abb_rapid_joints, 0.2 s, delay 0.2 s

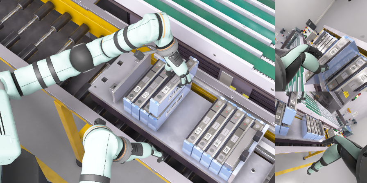R joints 134 54 -77 99 -129 107 -139, 562 -44 393, 0 0 -100, 100 0 0, 81, tips 13 -10 103, 18 89 104, 3 90 105. L joints 102 41 -14 54 107 -127 24, 700 201 378, -3 4 -100, -70 71 5, 28, tips 13 -20 104, 19 -60 105, 3 -61 105. Torso joints 110. Camera 518 -442 1498, 5 48 -87, 99 -12 -1
T_ROB_R: MoveAbsJ [133.7,53.8,-77.1,99.1,-128.9,106.8,-138.8], vmax, fine, tool0;
T_ROB_R: g_MoveTo 80.6;
T_ROB_R: Set_thumb [12.6,-10.3,103.3];
T_ROB_R: Set_index [17.8,89.0,104.3];
T_ROB_R: Set_middle [3.4,89.6,105.3];
T_ROB_L: MoveAbsJ [101.8,40.5,-14.1,53.9,106.7,-126.7,23.9], vmax, fine, tool0;
T_ROB_L: g_MoveTo 27.6;
T_ROB_L: Set_thumb [12.8,-20.2,104.4];
T_ROB_L: Set_index [19.3,-59.8,105.5];
T_ROB_L: Set_middle [3.2,-60.9,104.9];
Set_torso [110.1];

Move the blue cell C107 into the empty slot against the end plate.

T_ROB_R: MoveAbsJ [133.6,53.9,-77.1,99.4,-128.9,106.8,-138.6], vmax, fine, tool0;
T_ROB_L: MoveAbsJ [92.5,54.2,-14.1,72.5,126.5,-135.9,37.1], vmax, fine, tool0;
T_ROB_L: g_MoveTo 12.4;
T_ROB_L: Set_thumb [16.1,-50.3,92.1];
T_ROB_L: Set_index [17.3,-37.4,97.4];
T_ROB_L: Set_middle [3.3,-50.0,101.0];
